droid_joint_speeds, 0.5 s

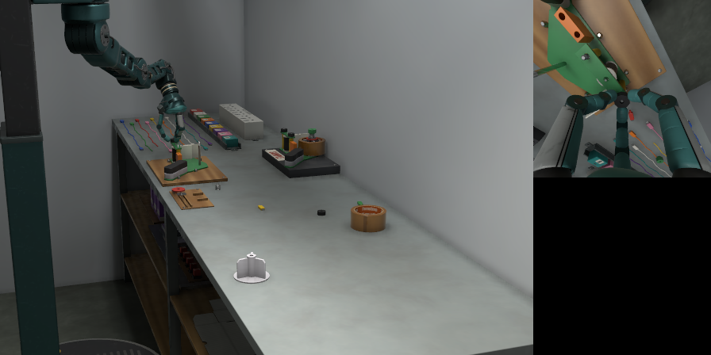R joints -60 59 31 -34 -113 -61, 395 431 898, 0 0 -100, -39 92 0, 21, tips 0 -18 153, 16 9 153, -17 10 153. Torso joints 675. Base. Camera -117 -2298 1526, 29 92 -27, 95 -30 0

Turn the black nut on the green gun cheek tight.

[-0.02, -0.58, 1.20, -0.06, 0.68, -1.88, 0.81, 0.000, -0.010, 0.002, 0.007, 0.004, 0.002, -0.009, 0.005, 0.002, 0.000, 0.000, 0.000, 0.000]
